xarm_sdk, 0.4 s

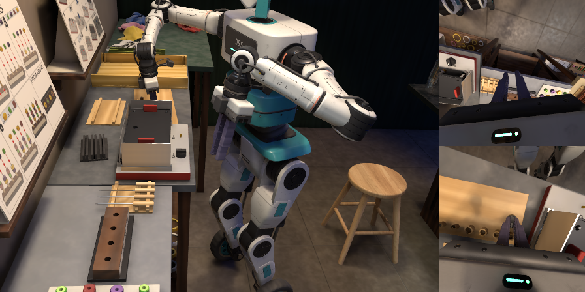R 352 -243 41, -13 4 -99, 25 97 0, 11. L 398 349 212, 21 0 -98, 0 100 0, 19. Base. Camera 881 1189 806, -43 -75 -51, -88 47 7
right.set_servo_cartesian([351.7, -243.1, 41.2, 179.8, -7.9, 165.5])
right.set_gripper_position(72)
left.set_servo_cartesian([398.1, 349.3, 212.3, 179.9, 12.1, 179.9])
left.set_gripper_position(128)
base.move(0.0, 0.0, 0.0)

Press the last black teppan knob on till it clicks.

right.set_servo_cartesian([306.4, -215.5, 61.0, 179.8, -7.9, 165.4])
right.set_gripper_position(0)
left.set_servo_cartesian([397.7, 349.6, 212.4, 179.9, 12.1, 179.9])
